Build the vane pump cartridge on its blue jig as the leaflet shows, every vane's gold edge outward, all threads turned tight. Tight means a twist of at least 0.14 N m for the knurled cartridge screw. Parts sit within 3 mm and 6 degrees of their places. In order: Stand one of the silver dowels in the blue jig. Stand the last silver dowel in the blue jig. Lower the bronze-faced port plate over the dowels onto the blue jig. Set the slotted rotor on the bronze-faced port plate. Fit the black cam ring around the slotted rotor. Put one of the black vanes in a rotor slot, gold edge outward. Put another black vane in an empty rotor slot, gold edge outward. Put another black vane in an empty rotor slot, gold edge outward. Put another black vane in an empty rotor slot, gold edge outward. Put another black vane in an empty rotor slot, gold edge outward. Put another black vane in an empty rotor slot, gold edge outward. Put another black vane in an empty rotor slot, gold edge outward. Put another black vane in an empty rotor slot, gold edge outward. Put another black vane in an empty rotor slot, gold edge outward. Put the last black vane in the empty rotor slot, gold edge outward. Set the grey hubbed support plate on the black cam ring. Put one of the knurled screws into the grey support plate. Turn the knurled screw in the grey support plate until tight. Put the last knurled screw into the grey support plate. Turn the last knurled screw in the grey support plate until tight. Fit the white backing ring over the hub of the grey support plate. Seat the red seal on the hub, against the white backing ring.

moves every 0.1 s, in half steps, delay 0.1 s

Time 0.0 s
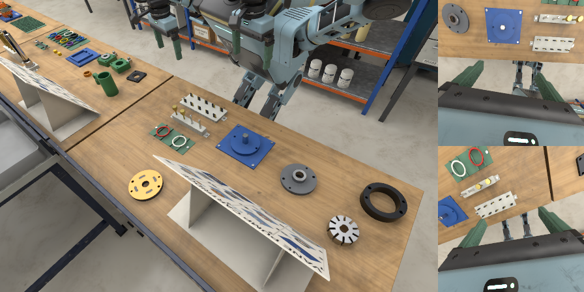C551 R447612455500600500434500575110e412569523 L517597412501600500434500575110e593554403

hold
B500501501
B502505505
B503510509
B505515514
B506520519
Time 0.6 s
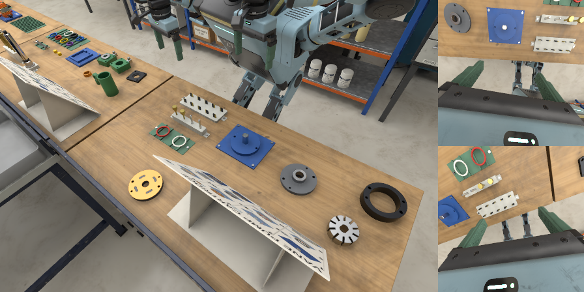C551 R448612453500600500434501575110e413569519 L518597411501600500433501575110e595554402

B508524523
B509528526
B510531528
B510533531
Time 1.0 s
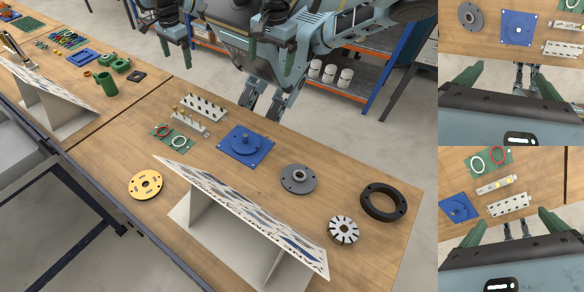C551 R458612436500600500428501570110e418569501 L530597399501600500428501570110e607554397

B510535534
B511536535
B511537535
B511537535
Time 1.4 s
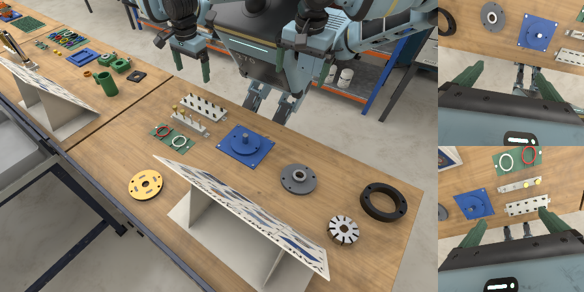C551 R471612418500600500423500563110e427569476 L547597387501600500423500563110e626554390

B511537534
B511535533
B510533531
B509530528
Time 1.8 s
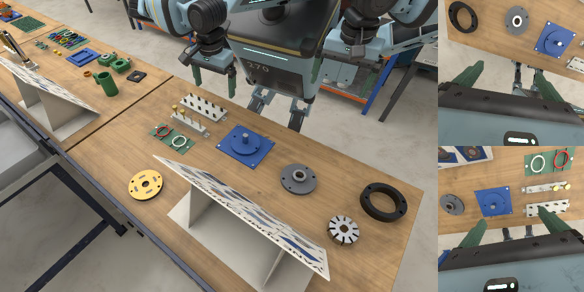C551 R490612396500600500416500555110e439569449 L568597374501600500416500555110e646554385

B508526525
B507522521
B506519517
B505514513
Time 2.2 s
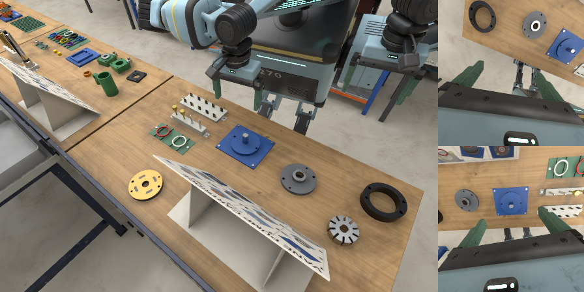C551 R506612381500600500412500548110e450569431 L585598365501600500412500548110e661554383

B503509509
hold
hold
hold
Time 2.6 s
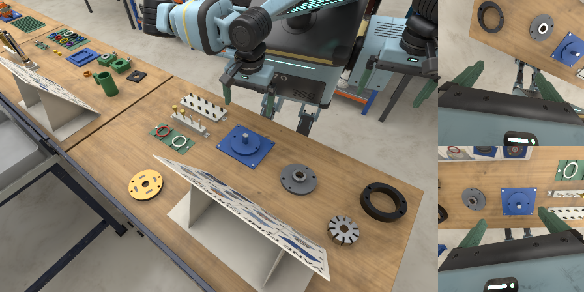C551 R513612375500600500411500545110e454569425 L593598361501600501410500544110e667554383

hold
hold
hold
hold
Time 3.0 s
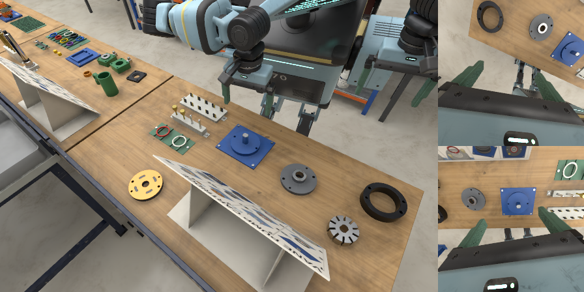C551 R512612375500600500411500545110e454569425 L593598362501600500410500545110e666554383

hold
L502500499
L505498496498498501500
L509498492500496503500
L514496488500494506500e514508507
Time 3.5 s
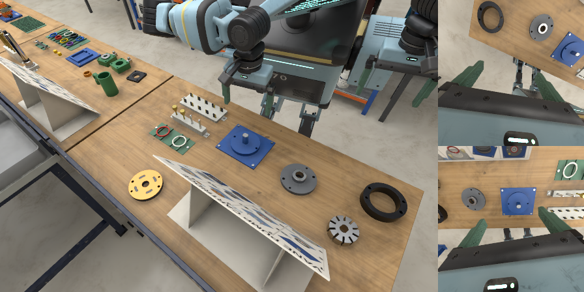C551 R512612375500600500411500545110e454569425 L593597362500600500410500544110e667555383

L519494482500490506500e519510513
L525494479498488507500e523516512
L531496474498488510500e529524512
L537496472499486511500e533526514
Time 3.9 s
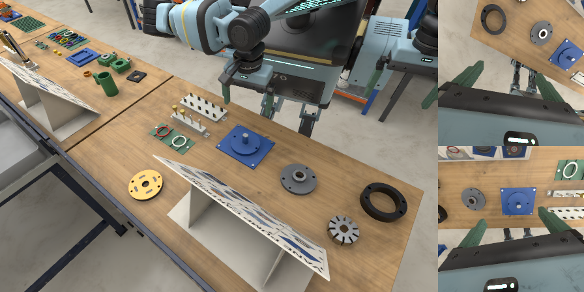C551 R512612375500600500411500545110e454569425 L596596359497600500408497539110e671558385

L541498471499484511500e534532513
L544500468500482513500e536538512
L547504466502482514500e536544512
L549508464500482516500e536548512
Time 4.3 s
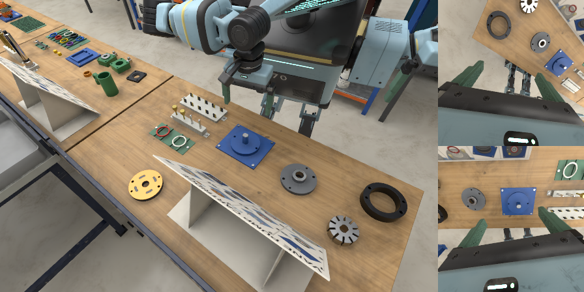C551 R512612375500600500411500545110e454569425 L604596352488599498405489528110e678565387

L550514463500482516500e535554507
L547520463503484516500e533560501
L544526463506486516500e527562498
L539534462507486518500e522568492
